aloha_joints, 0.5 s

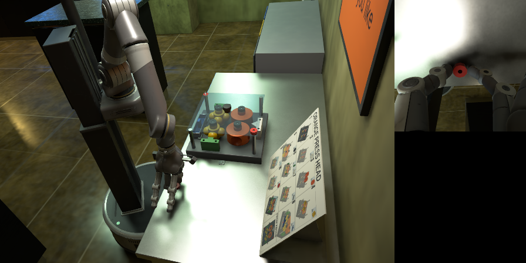R joints 58 35 -13 114 1 35 33, 228 -469 25, -2 -4 -100, -50 -87 5, 28, tips 0 -27 176, 30 123 158, 0 24 178, -30 124 157. Torso joints 730. Base. Camera 294 -1213 863, 5 77 -63, 97 -18 -14
[1.019, 0.604, -0.223, 1.994, 0.018, 0.617, 0.582, 0.18, 0.000, -0.027, 0.176, 0.030, 0.123, 0.158, 0.000, 0.024, 0.178, -0.030, 0.124, 0.157, 0.730, 0.000, 0.000, 0.000]

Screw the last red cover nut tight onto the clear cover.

[1.004, 0.566, -0.240, 1.996, -0.005, 0.656, 0.580, 0.05, 0.000, -0.017, 0.173, 0.030, 0.120, 0.161, 0.000, 0.010, 0.173, -0.030, 0.120, 0.161, 0.730, 0.000, 0.000, 0.000]
